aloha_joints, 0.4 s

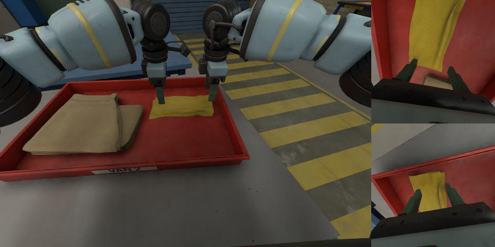R joints 139 18 -97 69 -79 91 -41, 630 -111 95, 5 -1 -100, -100 -3 -5, 60. L joints 135 11 -90 63 95 -94 -36, 633 59 95, 6 1 -100, -100 -1 -6, 77. Torso joints 274. Base. Head -3 48. Camera 232 -4 373, 67 -3 -74, -5 -100 0
[2.360, 0.184, -1.575, 1.102, 1.659, -1.641, -0.635, 0.70, 2.427, 0.319, -1.694, 1.212, -1.385, 1.583, -0.717, 0.55, 0.274, 0.000, 0.000, 0.000, -0.052, 0.840]

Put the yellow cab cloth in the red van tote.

[2.293, 0.138, -1.583, 1.084, 1.642, -1.617, -0.610, 0.28, 2.427, 0.318, -1.694, 1.212, -1.384, 1.583, -0.717, 0.55, 0.274, 0.000, 0.000, 0.000, -0.053, 0.840]
